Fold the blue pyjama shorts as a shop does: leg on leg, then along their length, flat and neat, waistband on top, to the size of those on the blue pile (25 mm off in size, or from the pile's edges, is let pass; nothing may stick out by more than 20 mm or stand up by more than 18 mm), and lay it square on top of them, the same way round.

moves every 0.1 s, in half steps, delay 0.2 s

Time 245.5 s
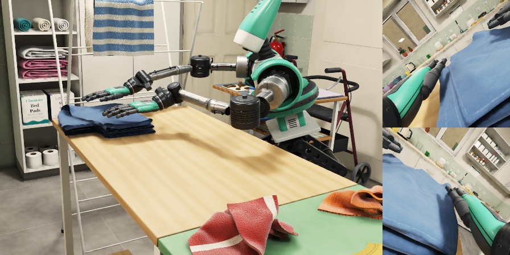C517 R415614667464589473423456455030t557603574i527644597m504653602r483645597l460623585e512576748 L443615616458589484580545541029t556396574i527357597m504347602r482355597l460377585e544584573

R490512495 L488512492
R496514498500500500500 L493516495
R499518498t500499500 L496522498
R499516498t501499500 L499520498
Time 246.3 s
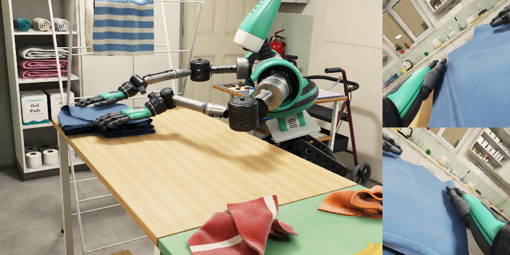C517 R411619665466590473422457455030t556604574i527644597m504653602r483645597l460623585e512579743 L439621613459590486580543542029t556396574i527357597m504347602r482355597l460377585e544585574

hold
hold
hold
R500502500 L500502500
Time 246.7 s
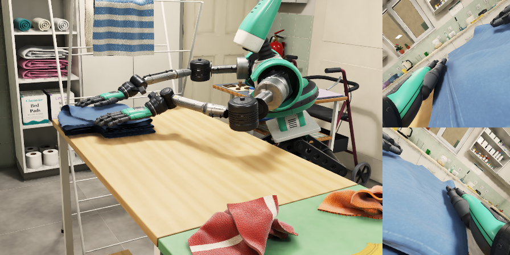C517 R411619665466590473422457455030t555604574i527644597m504653602r483645597l460623585e512579743 L439621614459590486580543542029t556396574i527357597m504347602r482355597l460377585e544585574

R500508500 L501508502
R502512499 L501514502
R503514500 L500514503
R503514500 L500512503
R503514500 L501512502
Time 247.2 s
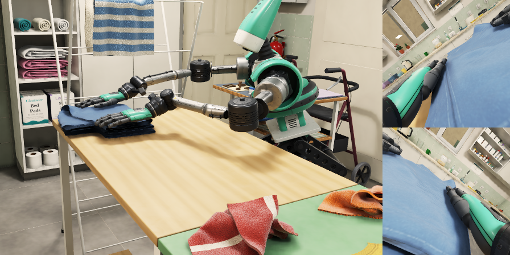C517 R411620665466590473422457455030t555604574i527644597m504653602r483645597l460623585e512580742 L439623614459590486580543542029t556396574i527357597m504347602r482355597l460377585e543586574

R502514499 L501514502
R502514499m500499501 L500516500
R502514499i500498503 L500516500
R502516499m500498502 L501516502
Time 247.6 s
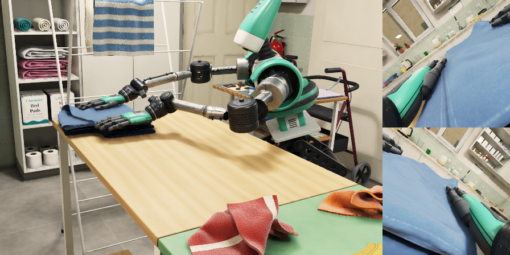C517 R412623665466590472422457455031t555604574i527645595m504655600r483645597l460623585e512581742 L439625614458590486580543542029t556396574i527357597m504347602r482355597l460377585e543587574

R500518500i499496505m500498503 L501516502
R500518500i499497504 L500518500
R502520499i499496504 L500520500t501501501
R502522499t501500501i499495505m501497503 L500522500
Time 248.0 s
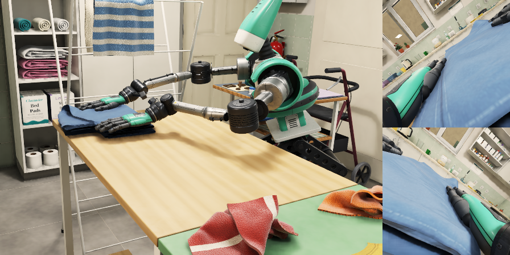C517 R412624665465589472422456456031t555604574i527646594m504655600r483645597l460623585e512582742 L439626614458590487580543542029t556396573i527357597m504347602r482355597l460377585e543587574

R500524500i499494506 L500524500
Ri499494506m501497503 Lt500501502
R498526501i498494506m500497503 L500526500
Ri498494506 Lt500502502
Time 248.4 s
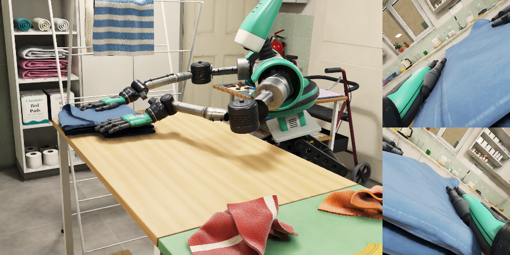C517 R412624665466589471422456456030t555604574i527644595m505653602r483645597l460623585e512582742 L439626614458590487580543543029t556396573i527357596m504347602r482355597l460377585e543588574

Ri498495506 Lt501502502
R496526501t501499501i499495507 L500526500t500502502
Ri499494507
Rt501499502 Li500500501
Ri498494507m501499502
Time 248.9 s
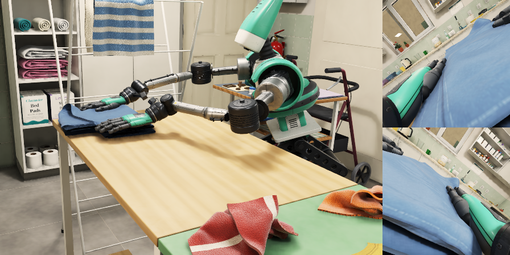C517 R412624665466590471422456456029t555604574i527645596m504653602r483645597l460623585e512582742 L439626614458590488579543543029t555396574i527357596m504347602r482355597l460377585e543588574

Ri498494507 Lt502502503
Rt502498501 Li500501501
Rt500499501
Lt502502502
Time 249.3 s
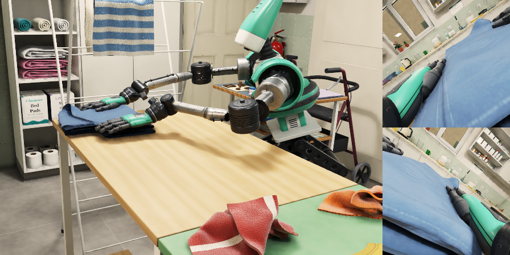C517 R412624665465589471422456456030t556604575i527644596m504653602r483645597l460623585e512582742 L439626614458590488579543543030t555396574i527356596m504347602r482355597l460377585e543588574

Ri498493507
R497524500 L498508501
R497518500m501499501 L498484501495502497500i500501501
R497512503 L496462501495502497500
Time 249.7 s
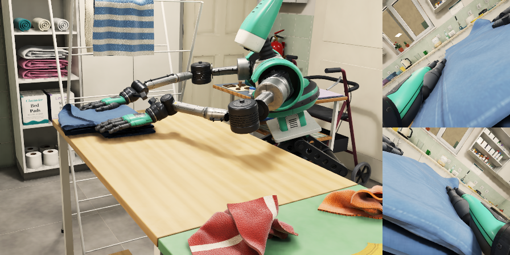C517 R412624665465589471422456456030t555604574i527644597m504653603r483645597l460623585e512582742 L439626614458590488580543543030t555396575i527356597m504347602r482355597l460377585e543588574

R497506503506500498500 L493446501t502501501
R498502501 L491450502496504498500t500499499
R500496503t499500500m501500500 L492462499496506498500i500500499
R500492503t498501500m501500499 L487474503497512500500t498498498
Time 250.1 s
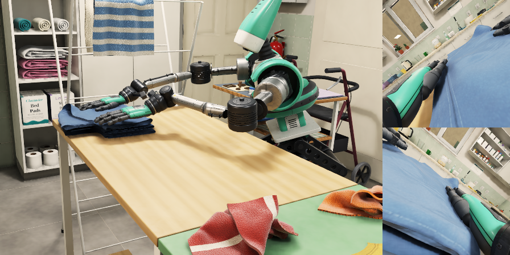C517 R412623665466590472422456455029t556603575i527642598m505652603r483645597l460623585e512582742 L439617615460591486581542540031t557398576i527357598m504347602r482355597l460377585e542585574

R500490503i498497504m500500499 L481482506499518498500t499499499i500499499
R501488502t498501500i499498502m499501499 L475484511499522498500t501500499
R501486502t500501499i499500500 L466486516499524498500t501500500
R501486502t501500499 L462490523499524498500t499500500
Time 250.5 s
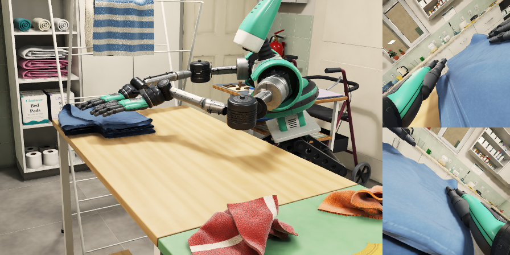C517 R412620665466590473422457454027t554604575i526640601m505653602r483645597l460623585e512580743 L435612616460591489586542530030t556396574i527356596m504347602r482355597l460377585e542584574

R501486502i500502497 L457492524499524498500t499500500
R504484502501500502500i501503496 L456492528499526498500t498499500e475492517
R505484503i502503496 L454494529499526498500
R508486503501500502500i501503498 L458496531500526500500
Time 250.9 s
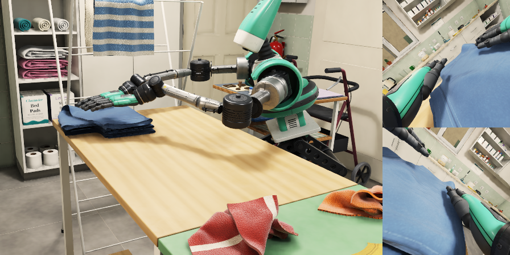C517 R412617666466590474422457454028t555604574i525641599m504653602r483645597l460623585e512579744 L426610621460591496591540513030t556396574i527356596m504347602r482355597l460377585e537583577

R511488506501502502500 L461502531500524500500t501500500
R512488508503502503500 L463502530500524500500
R512488508i500500499 L464502529500524500500t499500500
R512490508501500502500i500501498 L467502529500524500500t497499500
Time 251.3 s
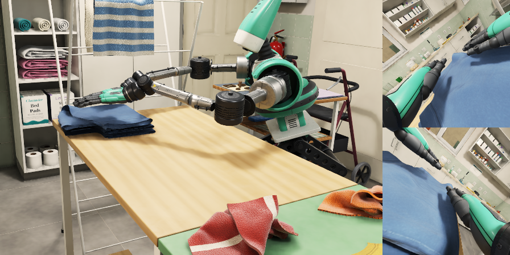C517 R414614667464590475422457455030t555604574i527644597m504653602r483645597l460623585e512577748 L417610628460592503592540496030t556396574i527356596m504347602r482355597l460377585e532583582

R512492508501500502500 L467502529500524500500
R512494508501502502500i500501498 L467502529501522502500t499499500
R514496507503502503500e500490518 L470502529501520502500t502501500
R512496508 L471504528500520500500
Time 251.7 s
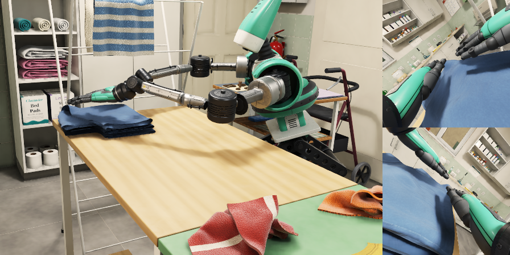C517 R417612669463590476423456455029t555604574i526642599m504653602r483645597l460623585e512575752 L410610635462592509590539480029t554395574i527356596m504347602r482355597l460377585e526583588

R512496508501500502500 L473504526500520500500
R511496506500500503500 L474504528500518500500t499499500
R512498505 L477506525500516500500
R508500503501500502500 L485504516500510500500
